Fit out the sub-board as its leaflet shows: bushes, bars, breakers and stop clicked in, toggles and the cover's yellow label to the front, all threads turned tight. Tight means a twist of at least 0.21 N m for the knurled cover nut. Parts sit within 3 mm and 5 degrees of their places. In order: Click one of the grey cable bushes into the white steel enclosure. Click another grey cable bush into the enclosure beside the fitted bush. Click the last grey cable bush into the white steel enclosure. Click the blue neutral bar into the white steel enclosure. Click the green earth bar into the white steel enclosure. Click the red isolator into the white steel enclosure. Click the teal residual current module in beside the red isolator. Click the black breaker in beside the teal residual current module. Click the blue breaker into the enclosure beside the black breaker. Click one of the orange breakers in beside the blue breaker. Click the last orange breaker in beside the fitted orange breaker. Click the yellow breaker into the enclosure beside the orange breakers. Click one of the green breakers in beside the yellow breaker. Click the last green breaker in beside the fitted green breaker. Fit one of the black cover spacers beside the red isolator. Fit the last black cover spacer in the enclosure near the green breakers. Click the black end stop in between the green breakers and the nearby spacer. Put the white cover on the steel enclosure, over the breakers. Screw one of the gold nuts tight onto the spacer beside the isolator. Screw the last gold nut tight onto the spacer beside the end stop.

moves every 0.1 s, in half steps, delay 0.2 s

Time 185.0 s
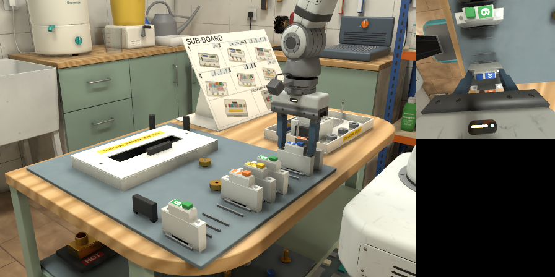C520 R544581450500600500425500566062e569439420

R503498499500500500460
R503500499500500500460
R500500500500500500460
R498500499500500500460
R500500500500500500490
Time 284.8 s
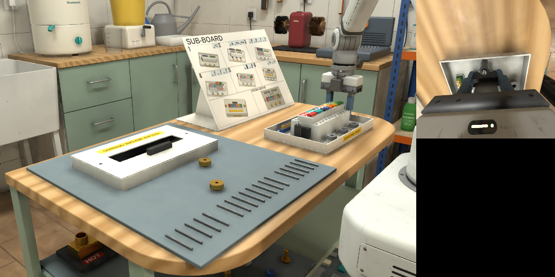C520 R594588542500600501574501433051e594471470

hold
hold
hold
R500492500
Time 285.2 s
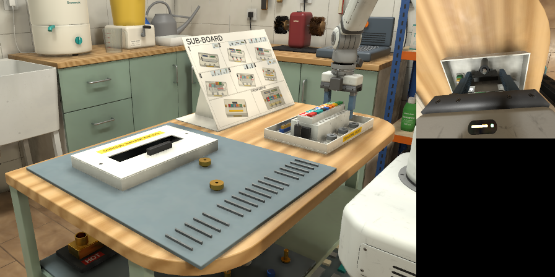C520 R594588542500600501574501433064e594471470

R500480500
R500458500
R498432499
R483422489
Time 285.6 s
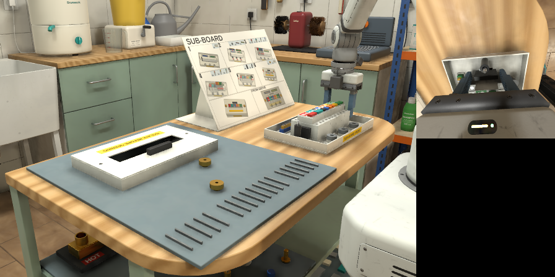C520 R594585542500600500574501433064e594469468

R457430474
R433452460
R414476448
R406494442
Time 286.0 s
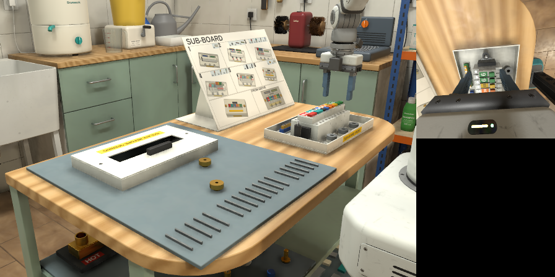C520 R588570538500600501574501433064e590459459

R404500441
R404500441
R404498441
R404498441
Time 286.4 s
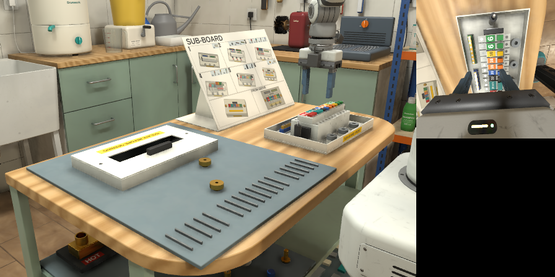C520 R568568525500600501574501433064e581454452

R404500441498498499500
R404500441
R403500440
R404500441
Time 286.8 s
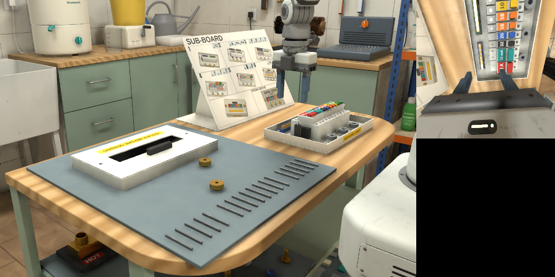C520 R547568512501600500575500433064e571451445

R404500441
R404498443
R404498441
R404500441
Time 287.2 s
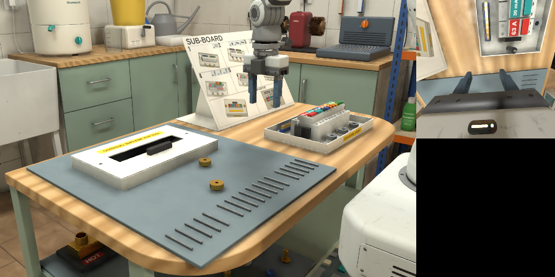C520 R527568499501600500575500434064e562450439

R404500441499498502500
R404500441
R404500441
R404500441
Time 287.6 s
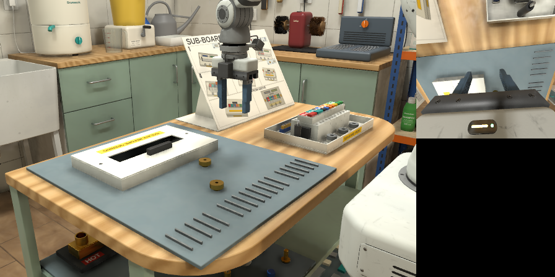C520 R506568486500600500575500434064e552451433

R404500441
R404500441
R404500441
R412510447502498501500
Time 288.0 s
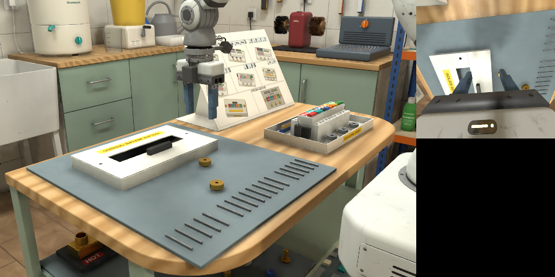C520 R486568473500600500575500434064e542454428

R429528455
R453538469
R478536487
R495524497
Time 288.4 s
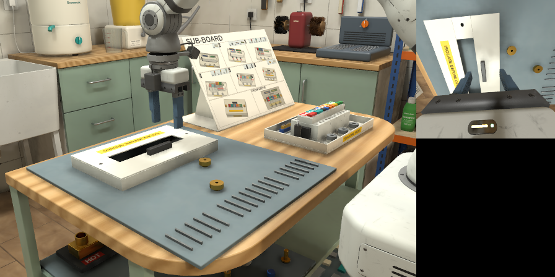C520 R470571463501600501576500435064e534459425

R501512498
hold
hold
hold
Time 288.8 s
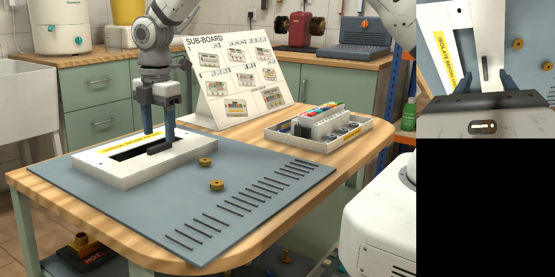C520 R467577462500600500576500435064e530462425

hold
R500508500500500500465
R500518500498502499500
R500526500
R499530502499500502500
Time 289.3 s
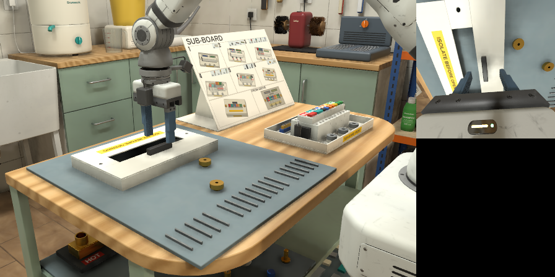C520 R467578461500600500575500434062e530463426

R500528500
R500520500
R500510500
hold
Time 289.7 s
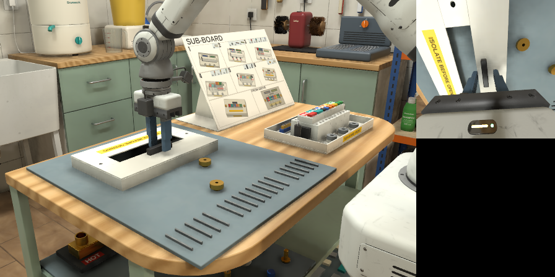C520 R467584462500600499575500434031e528465427

hold
hold
R500500500500500500471
hold
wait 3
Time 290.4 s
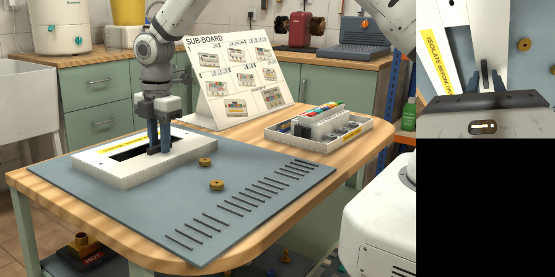C520 R467585462500600500575500434029e528466428

hold
hold
hold
R501492498
R501480498
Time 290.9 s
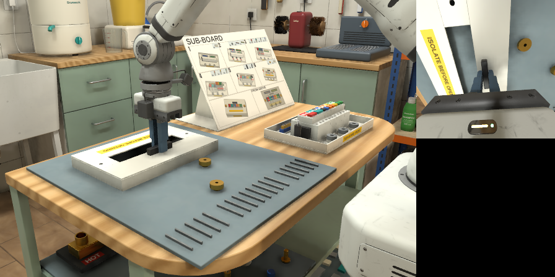C520 R467585462500600500575500434012e528466428

R500458500
R499434502
R503416504500496500500
R512410508500490500500
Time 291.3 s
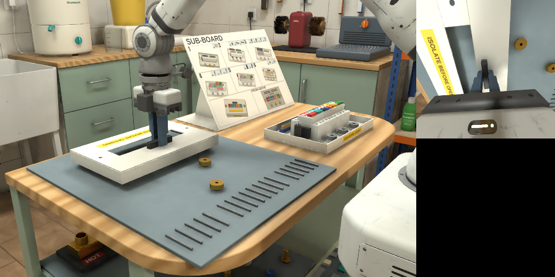C520 R467579462500600499575500434012e529464427

R534424522500472500500
R561448539502448501500
R579472551500432500500
R588488557500426500500
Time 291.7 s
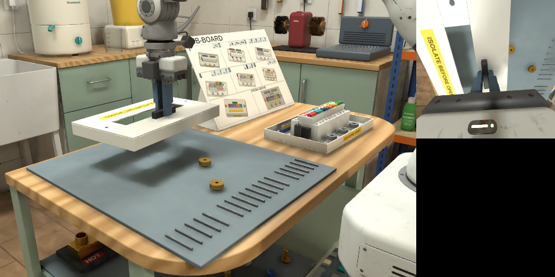C520 R474561466500600500588500453012e540454424

R589496558500422500500
R591498559500422500500
R592498557502422501500
R592498557502422501500
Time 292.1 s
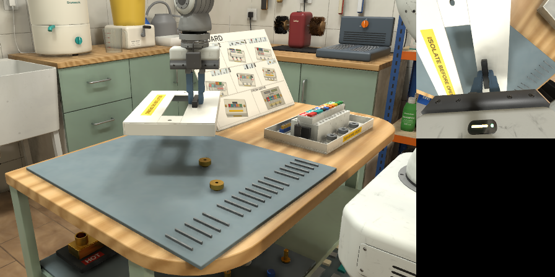C520 R493560479500600499600500509012e550450429

R590498557500420500500
R589498558500420500500
R591498559500422500500
R591498559500422500500
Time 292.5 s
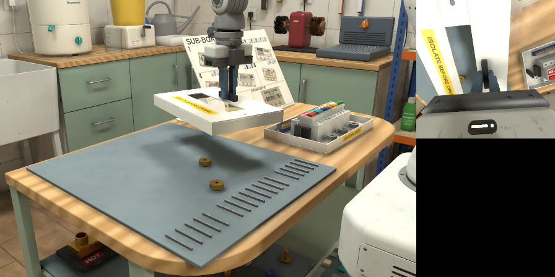C520 R510560490499600499582501558012e557448432

R589498558500422500500
R589498558500420500500
R592498557500420500500
R592498557500422500500
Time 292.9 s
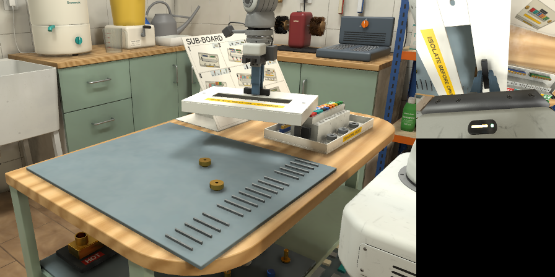C520 R529560503499600500535501594012e565448437

R589498558502422501500
R589498558502422501500
R590502557501422498500
R587506555501424498500
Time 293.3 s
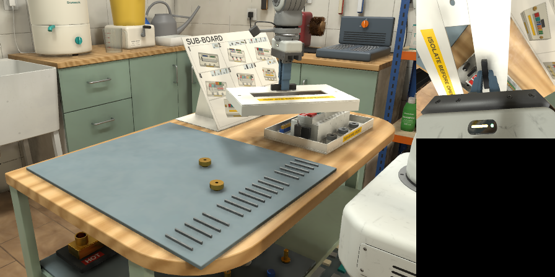C520 R551560517499600500469499595012e576449445

R573520546500436500500
R551542532500456500500
R529550519500474500500
R510540507
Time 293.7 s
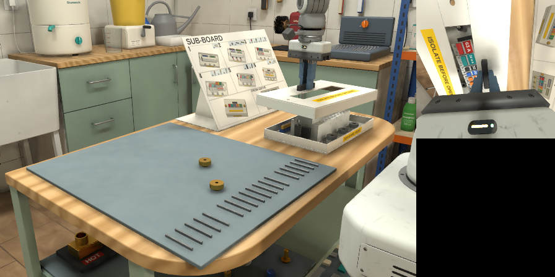C520 R566565527499600500429499571012e582454452

R502522501
R498508499
R499502497499500497500
R501498498
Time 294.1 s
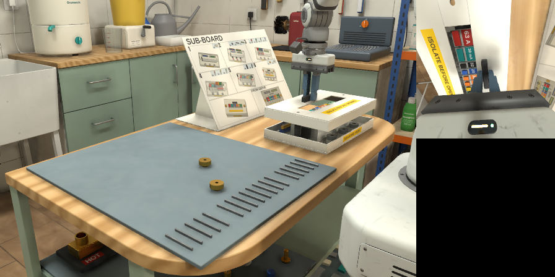C520 R568571528499600501426499567012e582457456

hold
hold
hold
hold
R500504500
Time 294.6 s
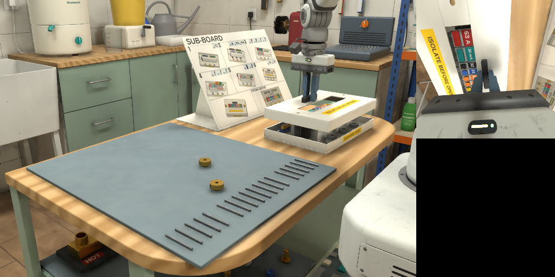C520 R568571528500600500426500567012e581457456

R502512501
R502516501
R502514501
R500512500
R501512498
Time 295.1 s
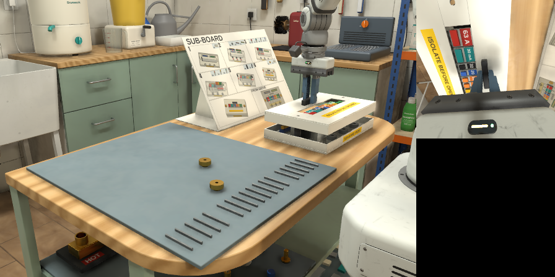C520 R568574528500600500426500567012e581458457

R501514498
R501514498
R500512500
R500510500
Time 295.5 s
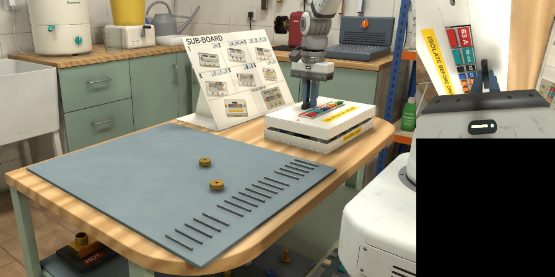C520 R568578528500600500426500567012e581460459

hold
hold
R500504500500498500510
R500504500500498500506
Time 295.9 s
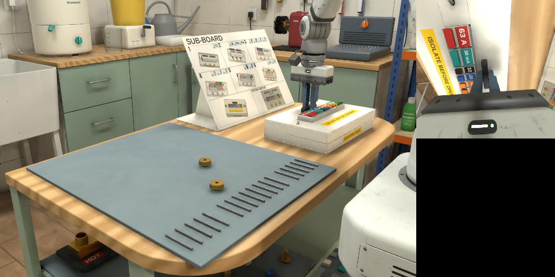C520 R568579528500600500426500567012e581460460

hold
hold
R501498498
R501486498
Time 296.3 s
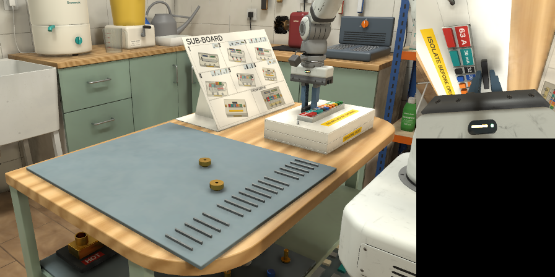C520 R568580529500600500426500567018e581461460

R497474496
R486454488500498500500
R471444474500494500500
R450456452500490500500
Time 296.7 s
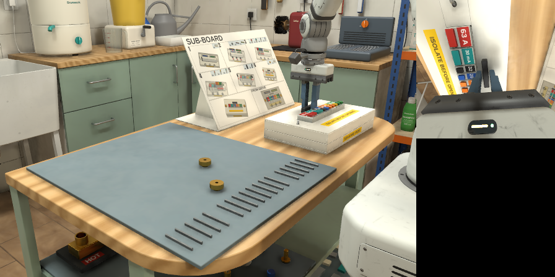C520 R567576528500600500425500567018e581458457

R434478435500488500500
R424494428500486500500
R422498427500484500500
R422498427497484501500
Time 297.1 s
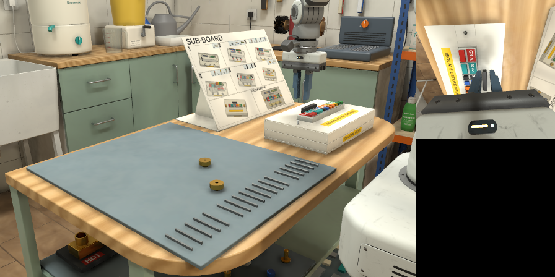C520 R558568519500600501421500562018e577452449

R422500427497484501500
R422500427500484500500
R423500426500486500500
R423498426499486502500
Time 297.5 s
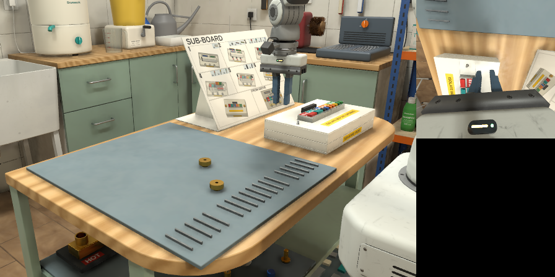C520 R539568501500600500414500551018e568447438

R422500427499484502500
R422500427499484502500
R422500427500484500500
R422500427498486499500
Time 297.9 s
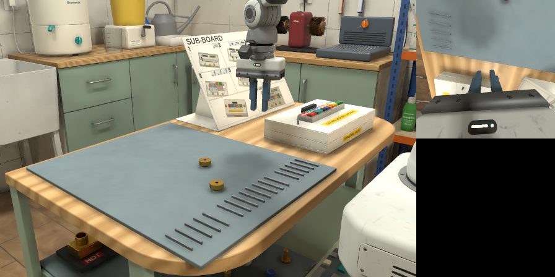C520 R525568487500600501409500542018e563446432

R422500427497486501500
R422500427499484502500
R426506429499484502500
R438522440500488500500
